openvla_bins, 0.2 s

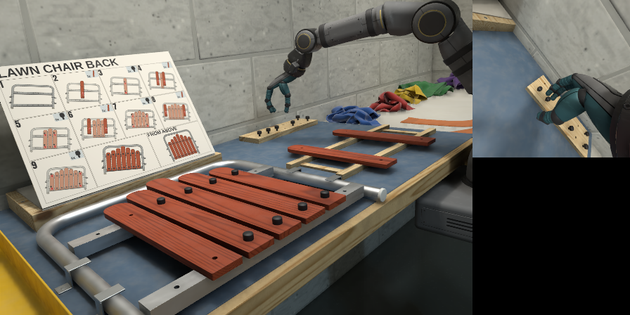R 130 -147 1153, 10 96 27, -78 -9 62, 35, tips 12 16 105, 20 63 105, 5 63 105. Base. Camera 289, -10 -96 -27

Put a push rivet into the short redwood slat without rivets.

128 127 163 128 130 129 109 128 128 128 128 128 128 128 128 128 128 128 128
